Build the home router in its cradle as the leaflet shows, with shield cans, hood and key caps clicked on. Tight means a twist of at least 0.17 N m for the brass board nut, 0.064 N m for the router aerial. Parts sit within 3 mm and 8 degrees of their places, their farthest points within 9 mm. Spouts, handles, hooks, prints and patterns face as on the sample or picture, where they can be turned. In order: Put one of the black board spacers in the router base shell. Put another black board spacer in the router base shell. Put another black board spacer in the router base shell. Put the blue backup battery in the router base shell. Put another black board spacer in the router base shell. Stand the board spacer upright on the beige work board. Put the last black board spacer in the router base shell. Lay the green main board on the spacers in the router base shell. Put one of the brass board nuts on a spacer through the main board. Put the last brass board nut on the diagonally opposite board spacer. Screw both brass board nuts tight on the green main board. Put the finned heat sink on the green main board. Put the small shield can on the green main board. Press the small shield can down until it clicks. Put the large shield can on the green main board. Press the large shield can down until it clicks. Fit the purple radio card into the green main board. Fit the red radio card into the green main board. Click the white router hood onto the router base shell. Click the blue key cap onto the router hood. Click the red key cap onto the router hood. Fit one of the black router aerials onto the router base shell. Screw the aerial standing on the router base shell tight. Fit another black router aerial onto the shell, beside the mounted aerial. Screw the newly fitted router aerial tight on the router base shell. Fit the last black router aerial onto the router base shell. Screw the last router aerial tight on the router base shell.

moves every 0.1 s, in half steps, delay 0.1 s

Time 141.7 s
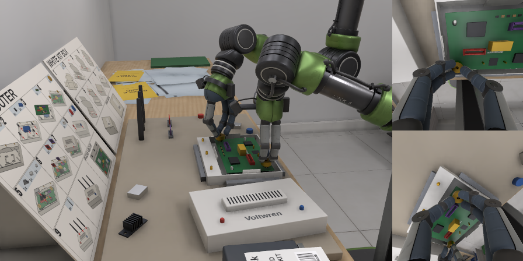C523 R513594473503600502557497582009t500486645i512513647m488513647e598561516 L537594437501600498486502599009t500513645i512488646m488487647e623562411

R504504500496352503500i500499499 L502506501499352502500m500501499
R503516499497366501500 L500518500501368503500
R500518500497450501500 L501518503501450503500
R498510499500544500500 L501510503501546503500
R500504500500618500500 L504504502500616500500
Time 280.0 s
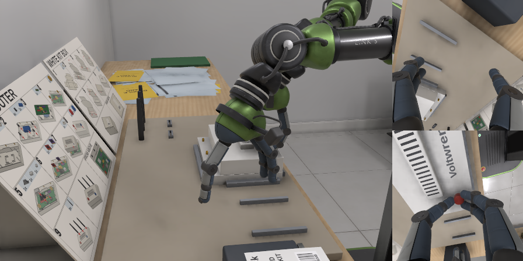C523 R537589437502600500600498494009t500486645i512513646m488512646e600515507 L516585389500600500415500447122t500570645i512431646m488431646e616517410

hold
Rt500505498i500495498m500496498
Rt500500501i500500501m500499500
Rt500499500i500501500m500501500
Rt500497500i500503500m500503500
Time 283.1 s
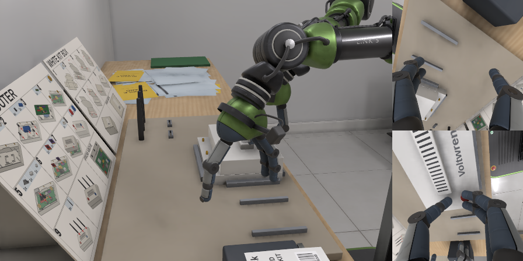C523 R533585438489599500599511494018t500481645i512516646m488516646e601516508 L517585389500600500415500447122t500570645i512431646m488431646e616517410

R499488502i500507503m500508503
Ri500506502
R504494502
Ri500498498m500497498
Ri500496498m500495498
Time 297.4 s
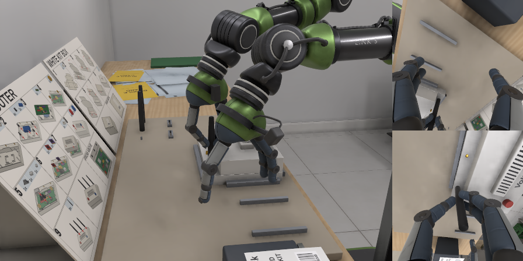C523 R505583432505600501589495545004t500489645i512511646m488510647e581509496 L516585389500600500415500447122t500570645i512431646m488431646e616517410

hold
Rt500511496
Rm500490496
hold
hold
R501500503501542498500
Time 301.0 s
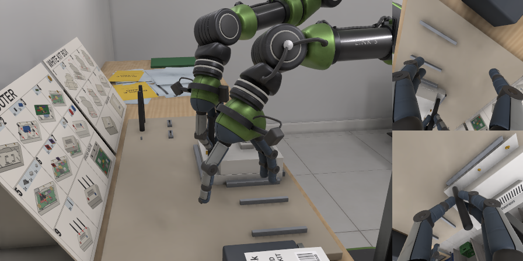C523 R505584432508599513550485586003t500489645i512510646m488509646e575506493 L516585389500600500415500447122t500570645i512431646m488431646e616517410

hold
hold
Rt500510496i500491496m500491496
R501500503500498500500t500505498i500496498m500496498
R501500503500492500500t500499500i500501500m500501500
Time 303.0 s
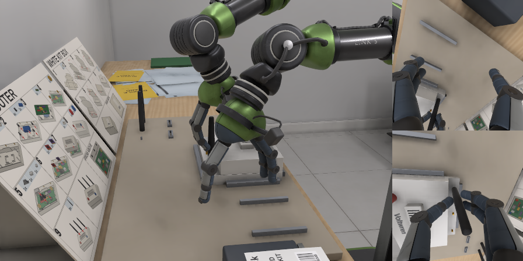C523 R506585433487599493413485453013t500484646i512514646m488514646e559491479 L516585389500600500415500447122t500570645i512431646m488431646e616517410

R499500506503352499500
R497500505503352499500
R498500504503352499500t500501499
R498500504502352501500
R499500502500352500500
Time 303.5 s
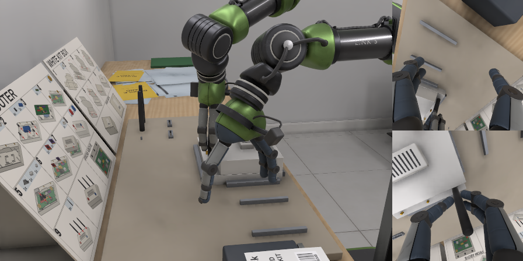C523 R505586434501599486503486401012t500485645i512514646m488514646e564494478 L516585389500600500415500447122t500570645i512431646m488431646e616517410

R499500502500352500500
R498500499499354502500
R498500499499354502500t500500501
R499500497499352502500
R501500498501352503500
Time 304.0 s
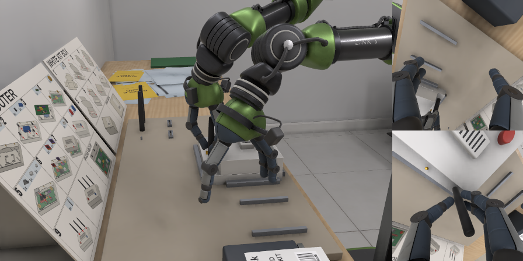C523 R505586433514599494589485458012t500485645i512514646m488514646e573503486 L516585389500600500415500447122t500570645i512431646m488431646e616517410

R501502498501356503500
R502502501499364502500
R500500500499398502500m500501500
R499498502499440502500
R499498502499478502500t500499500i500501500
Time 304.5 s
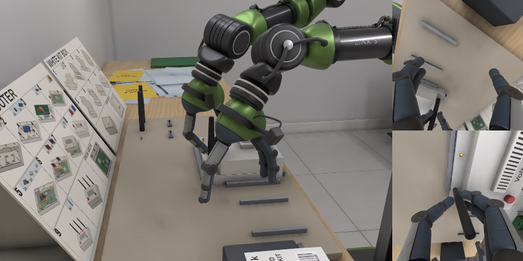C523 R505586432513599506590486542012t500485646i512514646m488514646e577506492 L516585389500600500415500447122t500570645i512431646m488431646e616517410

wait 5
R504500502
hold
hold
hold
R502498501500502500500t500505500i500495500m500495500
R502498501500504500500
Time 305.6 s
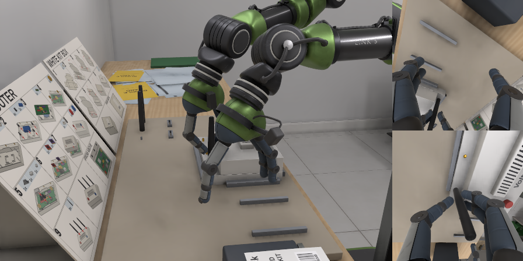C523 R505587433512599506589486544013t500484646i512515646m488515646e577506492 L516585389500600500415500447122t500570645i512431646m488431646e616517410

R502498501500514500500t500505500i500495500m500495500
R501498503500530500500t500502499i500499499m500499499
R502498505500566500500t500506497i500496498m500496498
R504498506500602500500t500511495i500493497m500492497
R504498506500630500500t500513494i500491496m500490496
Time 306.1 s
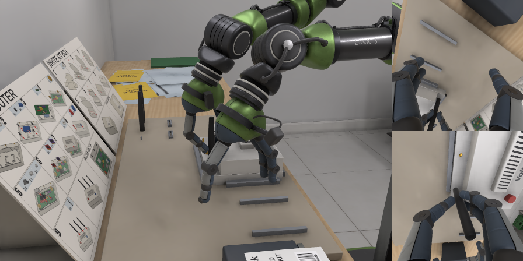C523 R505587433514599504595486528007t500487646i512512646m488512646e577506491 L516585389500600500415500447122t500570645i512431646m488431646e616517410

R504498506500642500500i500492497
R504498506502646501500t500513494i500492497
R504496506502646501500
R506496505502646501500
R506496505500648500500
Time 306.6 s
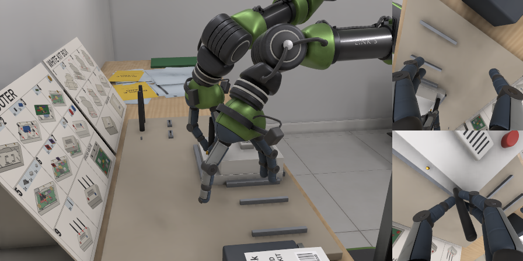C523 R505587434510599489566486426005t500489645i512510646m488510646e570499483 L516585389500600500415500447122t500570645i512431646m488431646e616517410

R505496503500648500500
R505496503501646498500
R506496501501646498500
R505496498501646498500
R505496498500646500500
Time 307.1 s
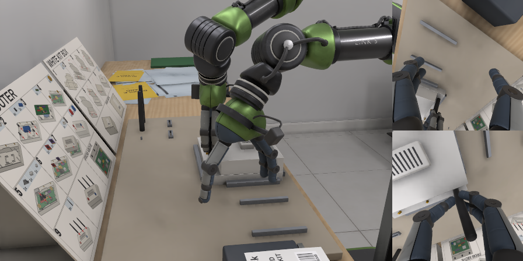C523 R506587434495599487465486407004t500489645i512510646m488510646e560490476 L516585389500600500415500447122t500570645i512431646m488431646e616517410

R504496497498646499500
R504496497498648499500
R502496496498648499500
R502496496498648499500
R500498496497646501500
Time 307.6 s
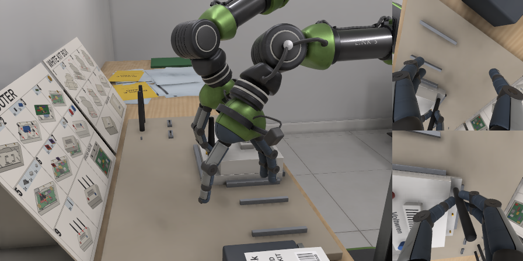C523 R507587433486599499402486488004t500489645i512510646m488510646e559492481 L516585389500600500415500447122t500570645i512431646m488431646e616517410

R499498497497648501500
R497496496497648501500
R496496498497648501500
R496498500497648501500
R496498500496648503500
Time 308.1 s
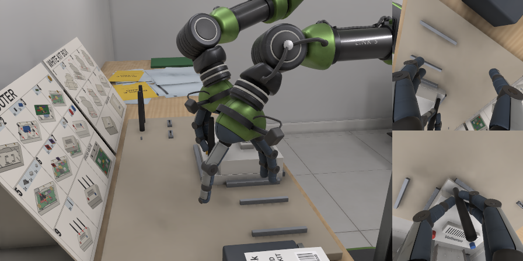C523 R506587432493599513444485581004t500489645i512510646m488510646e567501489 L516585389500600500415500447122t500570645i512431646m488431646e616517410

R495498502498646504500
R496496503498642504500
R496496503498638504500
R496496503498604504500
R499498502498560504500
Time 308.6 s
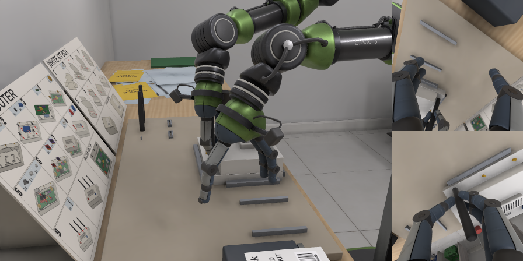C523 R506587432506599514534485593004t500488645i512510646m488510646e574506493 L516585389500600500415500447122t500570645i512431646m488431646e616517410

hold
hold
hold
Rt500511495i500493497m500493497
R501496503499496502500t500505498i500497499m500497499
R501496503499490502500t500499500i500501500m500501500
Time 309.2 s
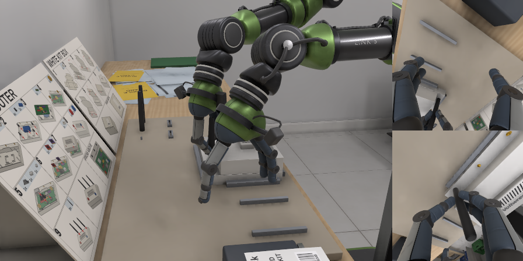C523 R505587432508599512558486581004t500488645i512510646m488510646e576506493 L516585389500600500415500447122t500570645i512431646m488431646e616517410

R502496501500478500500t500498500i500502500m500502500
R504498502500444500500t500497500i500503500m500503500
R504498500500406500500i500503500m500503500
R506498501500376500500t500498500
R506498501500362500500
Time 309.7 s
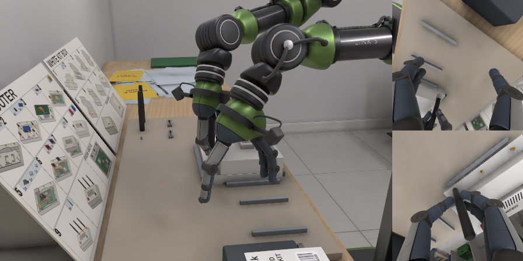C523 R506587432503599514524485596012t500484645i512514646m488513646e573505493 L516585389500600500415500447122t500570645i512431646m488431646e616517410

R505496503498354499500
R505498503498352499500i500501500m500501500
R505496503498352499500m500502500
R505498503498352499500t500499500i500501500
R505496504501352498500i500501500
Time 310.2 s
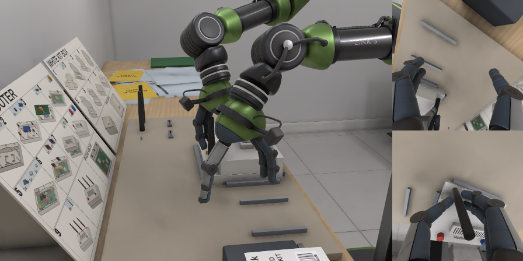C523 R506587433489599509426485566014t500484645i512515646m488515646e564498487 L516585389500600500415500447122t500570645i512431646m488431646e616517410

R504496506501352498500
R502496505501352498500
R502498505501354498500
R502496505501354498500
R501496507500352500500
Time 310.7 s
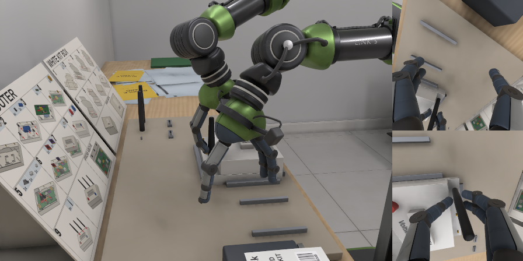C523 R506587433487599495408486464016t500483645i512516646m488516646e557488478 L516585389500600500415500447122t500570645i512431646m488431646e616517410

R501496507500352500500
R499496506500352500500
R500498504502352501500
R496498503502352501500
R499498502502354501500
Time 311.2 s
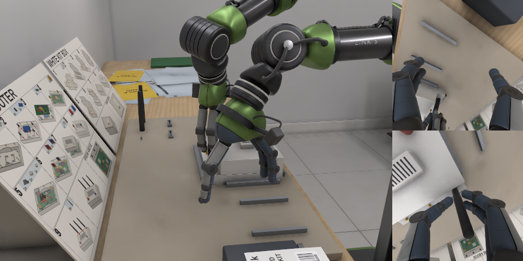C523 R506587434499599485490485402016t500483645i512516646m488516646e564494478 L516585389500600500415500447122t500570645i512431646m488431646e616517410

R497498501500354500500
R500498500499354502500
R500498500499352502500
R500498500499352502500
R501498498499352502500
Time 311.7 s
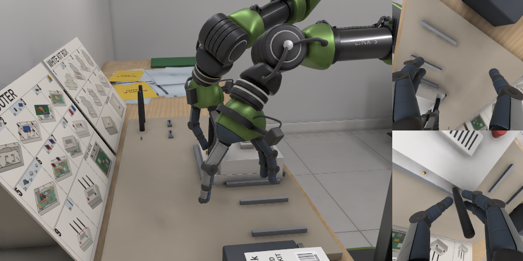C523 R505586433513599492583485447016t500483645i512516646m488516646e573503486 L516585389500600500415500447122t500570645i512431646m488431646e616517410

R500498500499356502500
R501498498499362502500
R500498500498392504500
R498498499498436504500
hold
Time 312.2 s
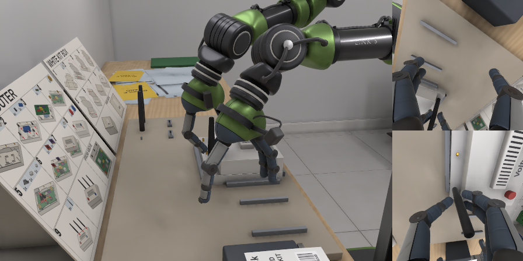C523 R505586432513599506591486539016t500483645i512516646m488516646e577506492 L516585389500600500415500447122t500570645i512431646m488431646e616517410

hold
hold
hold
R504498502500502500500t500504500i500496500m500496500
R505498504500506500500
R503498504500516500500t500504500i500496500m500496500
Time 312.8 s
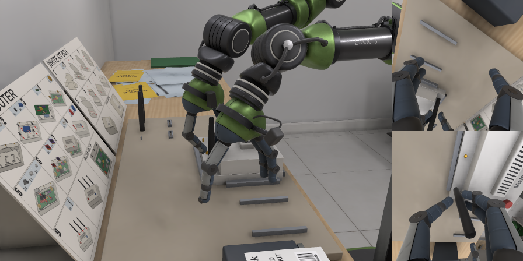C523 R505586433512599506589486544012t500485645i512514646m488514646e577507492 L516585389500600500415500447122t500570645i512431646m488431646e616517410

R503498504500530500500t500504500i500495500m500496500
R503500504501566498500t500499500m500501500
R502500505501602498500t500501500i500499500m500499500
R501500507500630500500t500507497i500497498m500496498
R502498505502642501500t500512495i500495497m500492497
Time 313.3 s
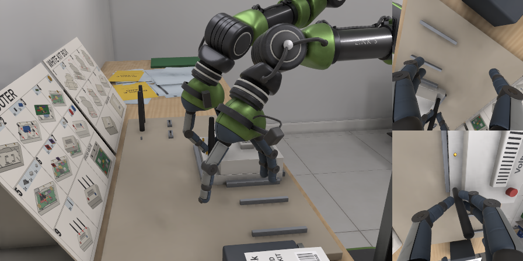C523 R505586433515599500599485503008t500485646i512510647m488512647e576505489 L516585389500600500415500447122t500570645i512431646m488431646e616517410

R504498506502646501500t500514494i500493497m500490496
R505496504502648501500
R505496504502648501500t500512495
R505496503502646501500
R505496503502646501500
